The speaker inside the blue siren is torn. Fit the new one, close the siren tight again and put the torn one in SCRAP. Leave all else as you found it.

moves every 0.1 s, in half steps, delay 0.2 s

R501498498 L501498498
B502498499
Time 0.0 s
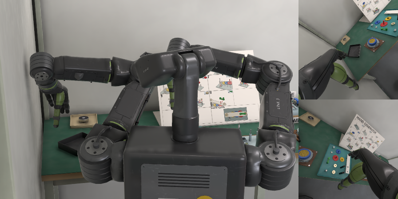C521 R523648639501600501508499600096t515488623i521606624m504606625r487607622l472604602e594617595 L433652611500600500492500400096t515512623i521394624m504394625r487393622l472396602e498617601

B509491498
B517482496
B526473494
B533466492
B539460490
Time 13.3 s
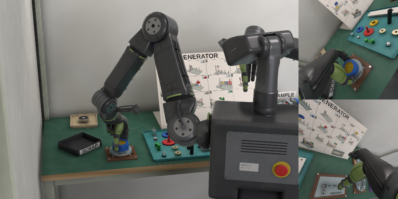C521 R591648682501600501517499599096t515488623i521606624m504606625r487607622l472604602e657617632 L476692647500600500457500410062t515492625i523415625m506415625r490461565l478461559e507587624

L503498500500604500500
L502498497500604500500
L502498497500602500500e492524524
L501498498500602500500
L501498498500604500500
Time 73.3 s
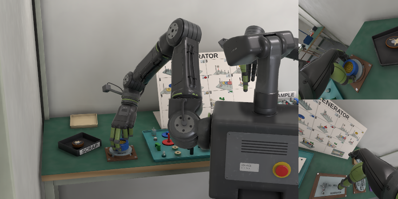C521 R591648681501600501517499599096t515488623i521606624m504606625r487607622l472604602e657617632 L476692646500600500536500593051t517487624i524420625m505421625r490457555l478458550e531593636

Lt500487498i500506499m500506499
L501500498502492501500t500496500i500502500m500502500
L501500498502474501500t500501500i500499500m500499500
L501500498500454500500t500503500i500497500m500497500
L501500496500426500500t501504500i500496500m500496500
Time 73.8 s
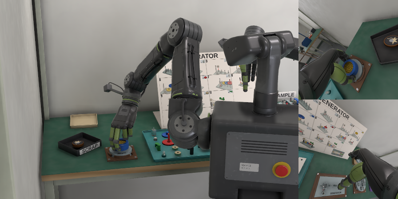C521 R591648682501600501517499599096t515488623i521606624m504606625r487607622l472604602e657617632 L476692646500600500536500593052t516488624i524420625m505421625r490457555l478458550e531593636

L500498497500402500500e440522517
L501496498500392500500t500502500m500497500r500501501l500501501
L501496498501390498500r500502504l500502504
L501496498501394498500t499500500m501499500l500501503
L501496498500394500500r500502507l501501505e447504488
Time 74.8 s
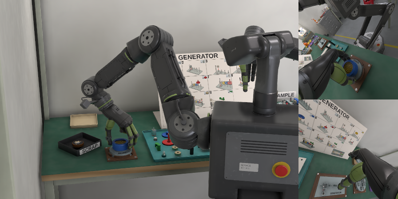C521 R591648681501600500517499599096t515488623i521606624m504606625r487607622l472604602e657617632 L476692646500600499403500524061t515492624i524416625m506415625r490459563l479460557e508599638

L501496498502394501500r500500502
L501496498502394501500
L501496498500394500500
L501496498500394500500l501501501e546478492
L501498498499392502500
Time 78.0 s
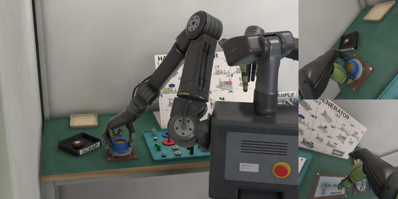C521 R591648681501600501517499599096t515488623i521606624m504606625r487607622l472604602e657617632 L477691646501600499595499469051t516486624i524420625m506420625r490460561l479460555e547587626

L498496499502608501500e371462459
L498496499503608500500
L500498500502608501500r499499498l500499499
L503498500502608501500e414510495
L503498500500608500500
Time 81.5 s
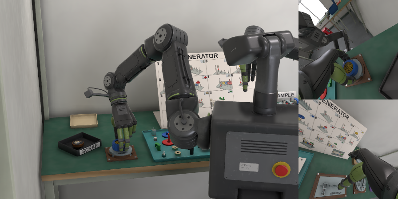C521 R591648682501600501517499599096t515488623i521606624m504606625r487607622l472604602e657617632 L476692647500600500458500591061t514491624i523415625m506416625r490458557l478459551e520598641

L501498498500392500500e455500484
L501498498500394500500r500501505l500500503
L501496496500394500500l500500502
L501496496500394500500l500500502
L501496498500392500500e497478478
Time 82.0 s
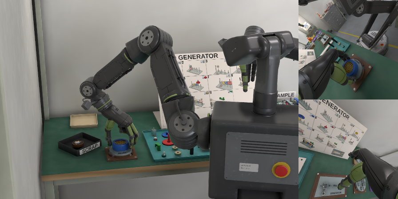C521 R591648682501600500517499599096t515488623i521606624m504606625r487607622l472604602e657617632 L476692647500600499401500514061t515491624i523415625m506415625r490460565l478460557e508599638

L503496500502394501500
L501496498502394501500
L501498498500396500500l501501501
L501498498500396500500
L501498498499394502500e558482496
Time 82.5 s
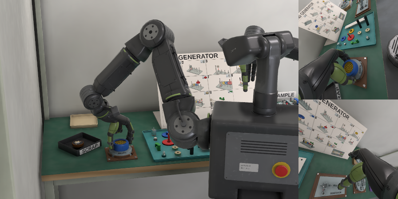C521 R591648681501600500517499599096t515488623i521606624m504606625r487607622l472604602e657617632 L476692646500600500435500424062t515491624i523415625m506415625r490460566l478460559e509593633

L501496498499392502500
L501496498502394501500
L501498498500396503500e598504508
L500498500499394502500e587484477
L501496498500394500500e569472454
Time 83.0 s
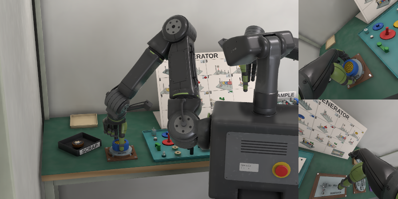C521 R591648681501600500517499599096t515488623i521606624m504606625r487607622l472604602e657617632 L476692646500600500527500404062t515491624i523415625m506415625r490460566l479461560e527590633

L502496497500394500500
L504496498499392502500
L503498502499396502500
L500496503499414502500
L500498500500440500500e470486493
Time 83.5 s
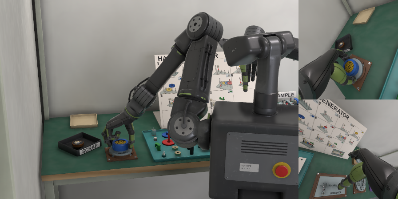C521 R591648681501600500517499599096t515488623i521606624m504606625r487607622l472604602e657617632 L477692646500600500595500470062t515491624i523415625m506415625r490460566l479461560e546587626

L501498498500468500500
hold
hold
L501496498500500500500
hold
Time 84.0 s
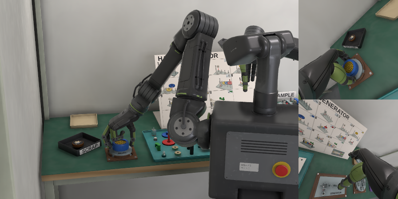C521 R591648682501600500517499599096t515488623i521606624m504606625r487607622l472604602e657617632 L477692646500600500600500508062t515491624i523415625m506415625r490460566l479461560e542584624

hold
Lt500494500i500506500m500506500
Lt500498500i500501500m500501500
Lt500492500i500504500m500504500r500500499l500499499
Lt500496500i500505500m500505500r500500501
Lt500501500i500505500
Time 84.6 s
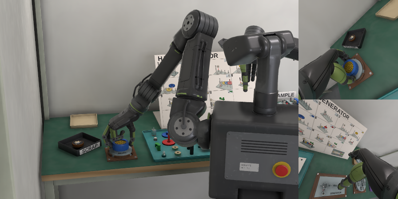C521 R591648682501600500517499599096t515488623i521606624m504606625r487607622l472604602e657617632 L476692647500600500600500508056t515489625i524418625m506418625r490460566l479461560e542584624

Lt500497500i500501500m500501500r500500501
Lt501488499i500503500m500503499r500500497l500500499
Lt501481497i499506499m500505498l500500497
L501498498500504500500t501481497i499507499m500507498r500500497
L500498497502522501500t501482497i499510499m500510498r500500497e505500496
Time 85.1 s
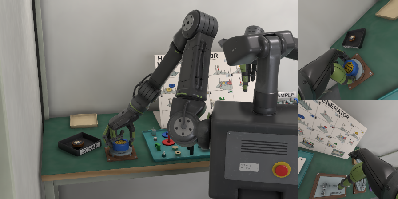C521 R591648682501600500517499599096t515488623i521606624m504606625r487607622l472604602e657617632 L476692647500600500600500508053t515487625i524419626m506419625r490460565l479460558e542584624

L500498497502546501500r500500497l501499498
L500498497500570500500r500500497l501499498e540524523
L501498498498588499500r500500497l501499498e522526531
L501498498500600500500m500508498r500500497l500500498e463500513
L500496497502604501500e398468479
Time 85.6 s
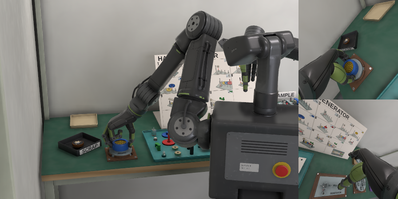C521 R591648681501600501517499599096t515488623i521606624m504606625r487607622l472604602e657617632 L476692646501600500595499469051t516486624i524420625m506420625r490460561l479459554e547588627

L498496499503608500500r500499498l500500498e370462460
L498498499503608500500e372474457
L500498500502608501500
L502496501502608501500t500482497r499499499l500499499e417510498
L502496501500606500500
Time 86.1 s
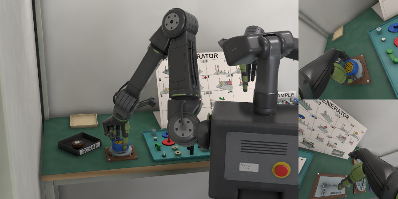C521 R591648681501600501517499599096t515488623i521606624m504606625r487607622l472604602e657617632 L476692646500600500528500404051t516486624i524419625m506420625r490459558l479459552e518582620

L501498498500608500500
L501498498500608500500t499482497r500499499
L501498498500606500500
L501498498500606500500
L501498498500606500500
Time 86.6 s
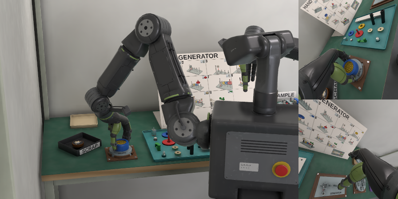C521 R591648682501600501517499599096t515488623i521606624m504606625r487607622l472604602e657617632 L476692647500600500435500424051t515486624i524419625m506420625r490458556l478458551e504588624

L503498500500606500500e483528522
L502498497500606500500
L502498497500606500500
L502498497500606500500
L501498498500606500500e524510525
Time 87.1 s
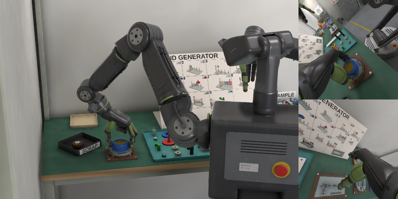C521 R591648682501600501517499599096t515488623i521606624m504606625r487607622l472604602e657617632 L476692646500600500401500513051t514486624i524420625m506420625r490458556l478458551e501595631

L501498498500606500500
L502498497500606500500e579510539
L502498497500606500500t502482498r500499499
L504498498499606502500
L502500497502606501500
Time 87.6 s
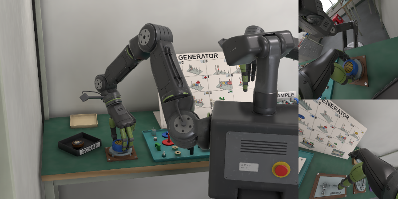C521 R591648681501600501517499599096t515488623i521606624m504606625r487607622l472604602e657617632 L476692647500600500448500586051t514486624i524420625m506420625r490458556l478458551e512596637

L501498496500588500500
L501498498500566500500
L501498498500538500500
L501498498500514500500
hold
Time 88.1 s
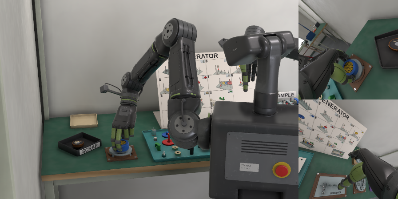C521 R591648681501600500517499599096t515488623i521606624m504606625r487607622l472604602e657617632 L477692647500600500534500594051t515486624i524420625m506420625r490457556l478458551e529592635

hold
Lt500489499i499505500m500505500
L501498498500494500500t500498500i500501500m500501500
L501498498500478500500t500502500i500498500m500498500
L501500498500456500500t500504500i500496500m500496500
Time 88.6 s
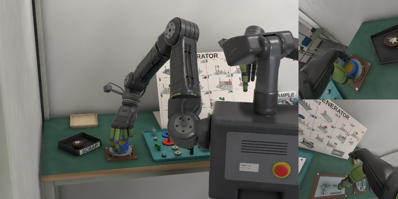C521 R591648682501600500517499599096t515488623i521606624m504606625r487607622l472604602e657617632 L477692647500600500536500593052t515486625i524419626m506420625r490457556l478458551e529592635

L501498498500428500500t501504500i500496500m500496500
L500498497500404500500m500498500e444524518
L500498497500396500500i500499500m500499500r500501502l500501501
L500498497500394500500r500502506l501502505
L501496498500392500500r500501504l500501504e442512494
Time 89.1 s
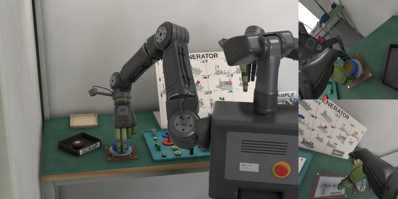C521 R591648682501600501517499599096t515488623i521606624m504606625r487607622l472604602e657617632 L476692646500600500467500594061t515491625i524415626m506416625r490457556l478458551e518597639

L501496498500394500500r500501507l500501503
L502496497500394500500l501502503
L501496498500394500500r500501505l501502503e467490478
L501496498500394500500m501500500
L501498498502394501500l500500501
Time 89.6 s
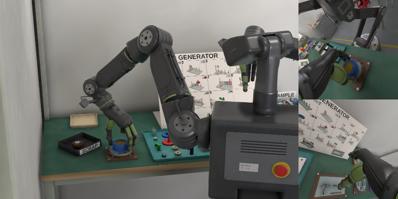C521 R591648682501600500517499599096t515488623i521606624m504606625r487607622l472604602e657617632 L476692647500600499403500523061t515492625i524415626m506416625r490460565l479462557e506598636

L502498497502394501500l500499501
L501496498500394500500
L501496498500394500500l500499501e518474479
L501496498502394501500
L502496497502394501500l500500501
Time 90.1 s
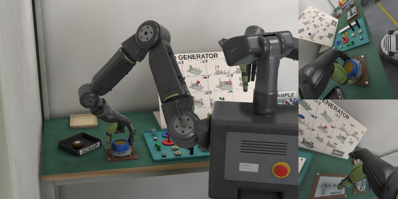C521 R591648682501600500517499599096t515488623i521606624m504606625r487607622l472604602e657617632 L476692647500600499421500439061t515492625i524415626m507416625r490460566l479461559e506594632

L501498498500394500500
L501498498500394500500
L501498498499394502500e587496510
L501498498499394502500
L501496498499394502500e602502501
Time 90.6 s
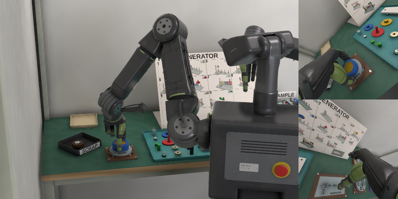C521 R591648682501600500517499599096t515488623i521606624m504606625r487607622l472604602e657617632 L476692646501600500518500402061t515492625i524415626m507416625r490460566l479461560e525588631

L503496500499394502500
L503496500502392501500e588504483
L501498498500394503500
L500498500500398500500
L500496500500414500500e470472473
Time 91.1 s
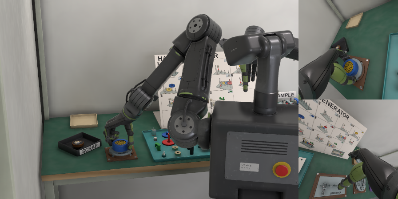C521 R591648682501600500517499599096t515488623i521606624m504606625r487607622l472604602e657617632 L477692646500600500588500452061t515492625i524415626m507416625r490460566l479461560e545589629

L500496500500438500500e460480483
L500496500499466502500
hold
hold
hold
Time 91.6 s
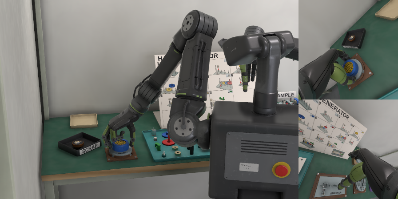C521 R591648682501600500517499599096t515488623i521606624m504606625r487607622l472604602e657617632 L476692647500600500600500508061t515492625i524415626m507416625r490460566l479461560e542584624

Lt500494500i500505500m500506500
Lt500497500i500501500m500501500
Lt500486499i499506500m499506499r500500498l500500498
Lt499501500i500505500m499500500r499500500l501500500
Li500501500
Lt501488498i500505499m500506499r500499500l501500500
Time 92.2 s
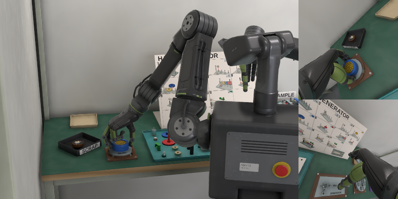C521 R591648682501600500517499599096t515488623i521606624m504606625r487607622l472604602e657617632 L476692647500600500600500508054t515487625i524418626m506418625r490460566l479461559e541584624

Lt502472495i499511499m500512498r500500497l500500498
Lt503464491i498517497m500516496
L501498498500502500500t502467492m500516496r500500497l501500497
L500498497500522500500t502466491i498519496m500518495r500500497e502498497
L500498497500544500500i498519497l501499498
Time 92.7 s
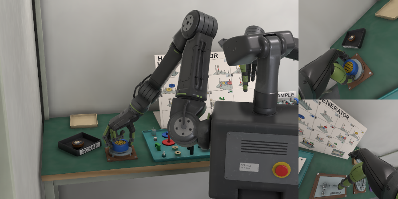C521 R591648682501600500517499599096t515488623i521606624m504606625r487607622l472604602e657617632 L476692647500600500600500508051t515485624i524419625m506420625r490460563l479461558e541584624

L502498497501566498500r500500497l500500498e551530525
L502498497501582498500t502467492i499517498m500516497l500500498e543538539
L502498497500594500500t502469493i499516498m500515497r500499497l500500498e484514525
L500498497502602501500t501471494l500499498e427490508
L500498497502604501500t501473494i498515498m500515497r500499498l500499498e398480496
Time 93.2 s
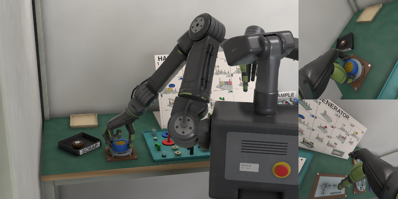C521 R591648682501600500517499599096t515488623i521606624m504606625r487607622l472604602e657617632 L477692646501600499589499455050t515485624i524420625m506420625r490460559l479461554e546589629

L500498497502604501500t501474495m500514497r500499498
L501498498501606498500i498514498m500513497l500499499e387488481
L501498498501604498500t501475495r500499499
L501498498501606498500r500499499l500499499
L502498497500604500500t501473494
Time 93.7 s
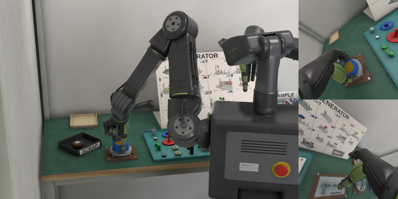C521 R591648682501600501517499599096t515488623i521606624m504606625r487607622l472604602e657617632 L477692646500600500514500401050t515486625i524420625m505421625r490458557l478459551e519585626

L502498497500604500500t501471493i499515497m501514496r499499499e437518501
L502498497500604500500m501515496
L502498497501604498500
L502500497500604500500i498515498
L501500498500604500500
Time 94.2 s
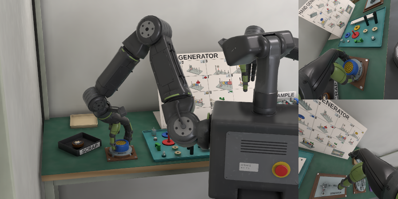C521 R591648682501600501517499599096t515488623i521606624m504606625r487607622l472604602e657617632 L477692646500600500426500433050t515486624i524420625m506421625r490457556l478458551e504591628

L501498498500604500500e489524522
L502500497500604500500
L501500496500602500500
L500500497500592500500
L501500498500582500500e521508516
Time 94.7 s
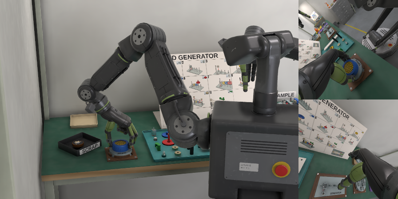C521 R591648682501600501517499599096t515488623i521606624m504606625r487607622l472604602e657617632 L476692646500600500401500514050t515486624i524421625m506421625r489457556l478458551e503595633

L501500498500568500500
L500500497499558502500
L500500497499550502500
L501500496502544501500
L501500496502528501500
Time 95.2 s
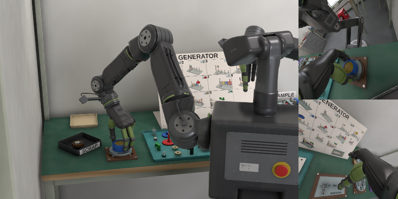C521 R591648681501600501517499599096t515488623i521606624m504606625r487607622l472604602e657617632 L476692647501600500434500575050t516486624i524420625m506421625r489457556l478458551e509597637

L498500496500512500500t498471494i499515498m500513497
L498500496
Lt495471494
Le510504507
L499500494500512503500e526508515
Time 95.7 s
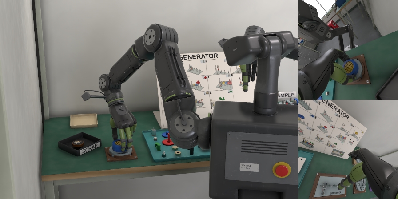C521 R591648682501600500517499599096t515488623i521606624m504606625r487607622l472604602e657617632 L477692647501600500452500588050t519486624i523420625m505421625r489457556l478458551e512597637

L501500496500528503500e538508519
L501500496499540502500t495471493i500515498
L500502497500542500500
L498502496500542500500t493470493m502513497
L498500496502542501500t492469492i500516497m502514496
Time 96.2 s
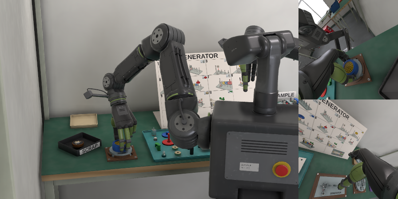C521 R591648682501600500517499599096t515488623i521606624m504606625r487607622l472604602e657617632 L477692647500600500467500594050t519486624i523420625m504422625r489457556l478458551e518597640

L498500496500532503500
Lt489469492
L498500496500508500500
Lt486469492i500516498
hold
